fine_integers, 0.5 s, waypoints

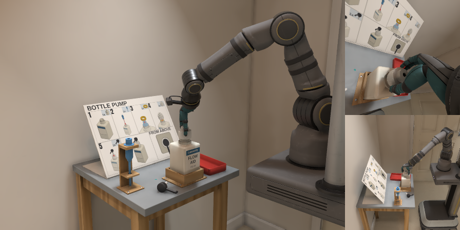R 462 147 987, 0 0 -100, 77 -64 0, 54, tips 13 5 105, 18 73 105, 4 72 105. Base. Camera -284 938 1263, 70 -69 -20, -70 -71 0
46202,14709,98652,-28385,-13390,-33,5443,1291,545,10455,1823,7253,10547,359,7244,10544,0,0,0

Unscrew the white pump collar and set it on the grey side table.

46049,14505,98545,-31171,4158,18,5460,1279,532,10457,1822,7273,10546,358,7264,10546,-1,1,1
